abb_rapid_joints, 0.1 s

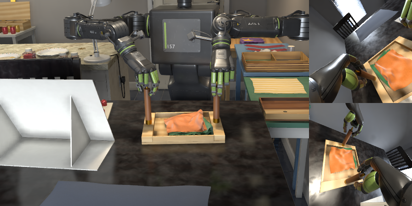R joints 98 34 -92 92 103 -56 -10, 513 -38 1064, 0 1 -100, 40 92 1, 31, tips 15 24 124, 24 69 125, 6 70 125, -10 40 66, -22 39 59. L joints 98 54 -89 125 61 -87 80, 460 194 1058, 0 0 -100, -99 -15 0, 31, tips 15 -24 124, 24 -69 125, 6 -70 125, -10 -40 66, -21 -39 59. Torso joints 447. Base. Camera 1694 336 1482, -90 -26 -35, -27 96 -4
T_ROB_R: MoveAbsJ [98.2,33.9,-91.7,92.2,102.7,-55.6,-9.6], vmax, fine, tool0;
T_ROB_R: g_MoveTo 31.0;
T_ROB_R: Set_thumb [14.8,23.5,124.4];
T_ROB_R: Set_index [23.9,69.4,125.0];
T_ROB_R: Set_middle [6.3,69.6,125.0];
T_ROB_R: Set_ring [-9.7,40.2,65.7];
T_ROB_R: Set_little [-21.7,39.4,59.4];
T_ROB_L: MoveAbsJ [98.0,54.0,-89.1,125.5,61.3,-86.6,80.3], vmax, fine, tool0;
T_ROB_L: g_MoveTo 30.9;
T_ROB_L: Set_thumb [14.6,-23.8,124.2];
T_ROB_L: Set_index [24.1,-69.4,125.4];
T_ROB_L: Set_middle [6.3,-69.9,124.9];
T_ROB_L: Set_ring [-10.0,-39.9,66.1];
T_ROB_L: Set_little [-21.5,-39.3,59.4];
Set_torso [447.4];
Set_base [0.0,0.0,0.0];

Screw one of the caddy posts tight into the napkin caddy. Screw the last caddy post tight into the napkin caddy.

T_ROB_R: MoveAbsJ [90.0,29.5,-79.7,81.1,110.6,-70.1,-38.9], vmax, fine, tool0;
T_ROB_R: g_MoveTo 31.1;
T_ROB_R: Set_thumb [15.0,23.3,124.4];
T_ROB_R: Set_ring [-9.7,40.1,65.5];
T_ROB_R: Set_little [-21.3,39.3,58.8];
T_ROB_L: MoveAbsJ [98.3,45.6,-89.5,122.4,62.0,-102.5,103.2], vmax, fine, tool0;
T_ROB_L: g_MoveTo 31.1;
T_ROB_L: Set_thumb [14.6,-23.0,124.3];
T_ROB_L: Set_index [24.1,-69.4,125.5];
T_ROB_L: Set_middle [6.3,-69.7,124.9];
T_ROB_L: Set_ring [-10.1,-40.0,66.3];
T_ROB_L: Set_little [-20.6,-39.4,59.5];
Set_base [0.1,0.0,0.0];
